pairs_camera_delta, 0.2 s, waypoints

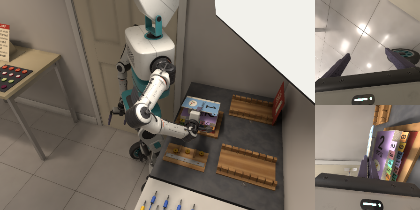R 234 27 1324, 33 -43 84, -7 88 48, 4. L -350 157 2034, -31 78 55, 88 2 47, 128. Base. Camera 1860, -2 -75 -67

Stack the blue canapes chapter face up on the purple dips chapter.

R: position x=+0 y=+13 z=+9 rotation rx=+0.1 ry=+0.0 rz=+0.0 grip=-4 | L: position x=+0 y=-1 z=+1 rotation rx=-0.1 ry=-0.6 rz=-0.2 | base forward=+0 left=+0 turn_left=+0.0
